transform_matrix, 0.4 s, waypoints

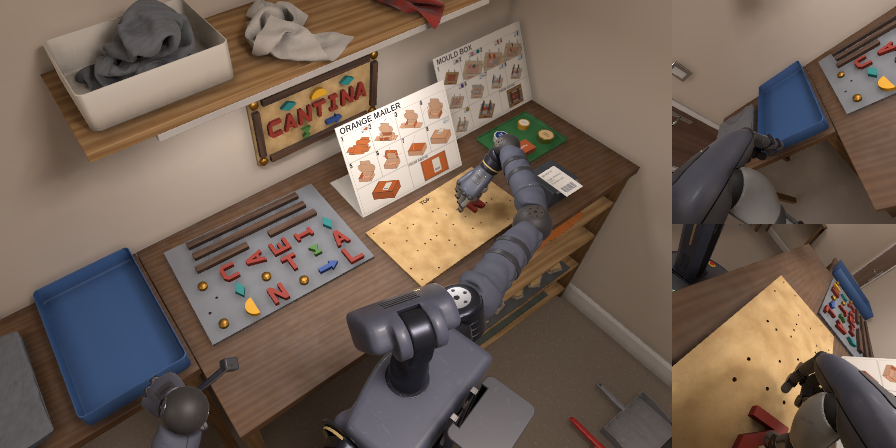R 308 -695 39, 15 -6 -99, 20 98 -4, 32, tips 13 13 124, 15 76 125, 6 43 74, -10 41 66, -21 39 60. L 358 304 251, 0 -1 -100, -100 0 0, 96, tips 15 12 123, 21 -106 124, 4 -106 125, -13 -107 122, -28 -104 102. Base. Camera -139 368 1246, 45 -46 -76, -74 -67 -3
right matrix: -0.970 0.196 0.148 0.308 0.188 0.980 -0.065 -0.695 -0.157 -0.035 -0.987 0.039; gripper: 0.032; thumb: 0.013 0.013 0.124; index: 0.015 0.076 0.125; middle: 0.006 0.043 0.074; ring: -0.010 0.041 0.066; little: -0.021 0.039 0.060
left matrix: -0.003 -1.000 -0.001 0.358 -1.000 0.003 -0.005 0.304 0.005 0.001 -1.000 0.251; gripper: 0.096; thumb: 0.015 0.012 0.123; index: 0.021 -0.106 0.124; middle: 0.004 -0.106 0.125; ring: -0.013 -0.107 0.122; little: -0.028 -0.104 0.102
base: 0.000 0.000 0.000

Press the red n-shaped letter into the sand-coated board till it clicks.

right matrix: -0.970 0.200 0.140 0.313 0.198 0.980 -0.026 -0.692 -0.142 0.002 -0.990 0.058; gripper: 0.018; thumb: 0.016 0.025 0.124; index: 0.016 0.062 0.124; middle: 0.006 0.044 0.073; ring: -0.010 0.041 0.065; little: -0.021 0.039 0.059
left matrix: -0.003 -1.000 -0.002 0.360 -1.000 0.003 -0.002 0.300 0.002 0.002 -1.000 0.253
